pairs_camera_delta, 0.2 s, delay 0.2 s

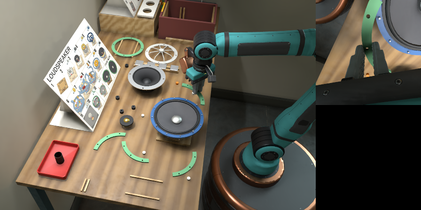R 163 -63 1274, -3 67 74, -83 40 -40, 15. Base. Camera 1848, 3 -68 -73

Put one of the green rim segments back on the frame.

position x=-5 y=+45 z=-23 rotation rx=-0.5 ry=+0.0 rz=-0.1 grip=-15 | base forward=+0 left=+0 turn_left=+0.0
